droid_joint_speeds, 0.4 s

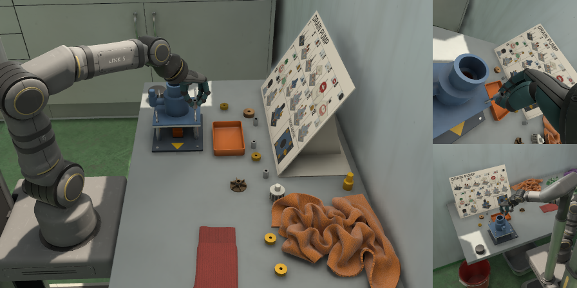R joints -64 -13 -22 115 -17 40 20, 373 248 134, 1 1 -100, 86 50 2, 7, tips 13 30 104, 17 51 105, 4 47 104. Torso joints 374. Base. Camera 410 -754 809, 1 77 -63, 100 -3 -1

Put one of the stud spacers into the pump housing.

[0.03, -0.07, 0.03, 0.14, -0.06, -0.16, 0.07, 1.00, 0.000, -0.003, 0.002, 0.001, -0.003, 0.000, 0.000, 0.000, 0.000, 0.000, 0.000, 0.000, 0.000]
